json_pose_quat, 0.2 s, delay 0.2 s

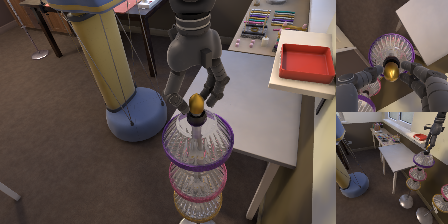R 917 -634 1143, 2 0 -100, 53 85 1, 40, tips 0 -32 176, 15 30 178, -15 30 178. Base. Camera 1082 -972 1500, -42 56 -71, 85 51 -10
{"arm": {"position": [0.917, -0.634, 1.143], "rotation": [0.010, 0.276, 0.961, 0.004], "gripper": 0.040, "thumb": [0.000, -0.032, 0.176], "index": [0.015, 0.030, 0.178], "middle": [-0.015, 0.030, 0.178]}, "base": [0.000, 0.000, 0.000]}

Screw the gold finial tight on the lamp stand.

{"arm": {"position": [0.918, -0.635, 1.143], "rotation": [0.005, -0.099, 0.995, 0.005], "middle": [-0.015, 0.031, 0.178]}}
